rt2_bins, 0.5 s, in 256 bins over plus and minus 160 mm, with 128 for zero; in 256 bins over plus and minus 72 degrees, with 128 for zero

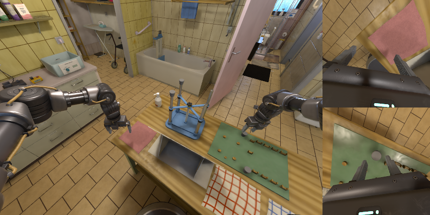R 551 -588 77, 6 -1 -100, -3 -100 0, 53. L 562 227 108, 0 0 -100, 0 -100 0, 110. Base. Camera 131 -4 728, 71 -3 -70, -5 -100 0

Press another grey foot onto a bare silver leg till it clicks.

0 131 128 94 127 128 129 133 128 128 128 128 128 128 0 128 128 128
